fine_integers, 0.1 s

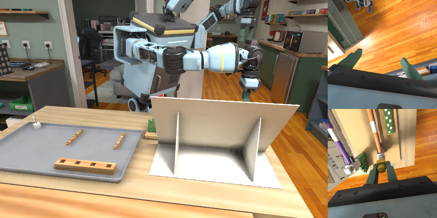R 605 -98 1004, 0 0 -100, -58 81 0, 22. L 347 430 1230, 0 0 -100, 0 100 0, 110. Base. Camera 918 -953 1339, -62 68 -40, 73 68 1
60541,-9849,100421,9545,-29873,50,2208,34655,43011,123005,12,-31410,11,11000,0,0,0

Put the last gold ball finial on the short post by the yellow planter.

60087,-10356,99852,9539,-29849,53,26,34657,43005,123008,11,-31410,6,11000,0,-4,1
